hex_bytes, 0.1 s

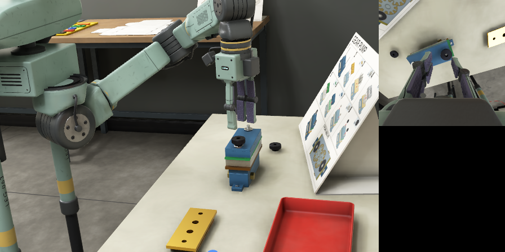R 82 389 1124, 1 100 0, -64 1 -77, 42. Base. Camera 1406, -2 34 94, 100 7 0

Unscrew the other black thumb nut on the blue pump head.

8078268277F97FD8A0A63800800800
